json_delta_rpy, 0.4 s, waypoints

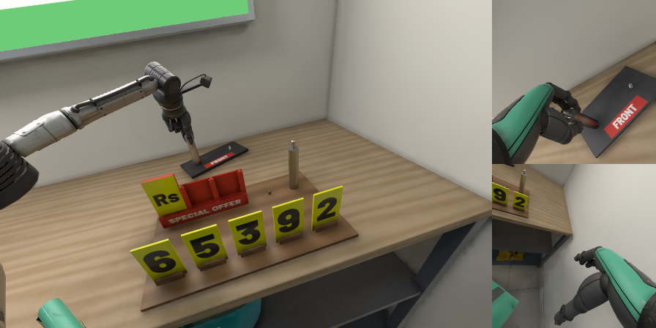R 248 -291 274, 0 0 -100, 99 17 0, 96, tips 15 -12 123, 21 106 124, 4 106 125, -13 107 122, -28 104 102. L 608 521 116, -1 -2 -100, -62 -78 2, 15, tips 15 -32 124, 24 -62 125, 4 -62 124, -10 -41 57, -22 -41 52. Base. Head 30 18. Camera 212 47 357, 70 48 -53, 48 -87 -15

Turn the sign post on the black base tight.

{"right": {"position": {"x": 0.0, "y": 0.2, "z": -0.1}, "rotation": {"roll": -0.1, "pitch": 0.0, "yaw": 0.0}}, "left": {"position": {"x": 1.1, "y": 2.6, "z": 3.5}, "rotation": {"roll": 1.0, "pitch": -0.3, "yaw": -49.3}, "grip": 0.00, "thumb": {"thumb_x": 2.4, "thumb_y": -35.0, "thumb_z": -17.0}, "index": {"index_x": -3.0, "index_y": 16.9, "index_z": -7.0}, "middle": {"middle_x": 2.1, "middle_y": 15.2, "middle_z": -7.0}, "ring": {"ring_x": 0.2, "ring_y": -1.7, "ring_z": -1.6}, "little": {"little_x": 0.4, "little_y": 0.0, "little_z": -0.2}}, "base": {"forward": 0.1, "left": 0.0, "turn_left": 0.0}}
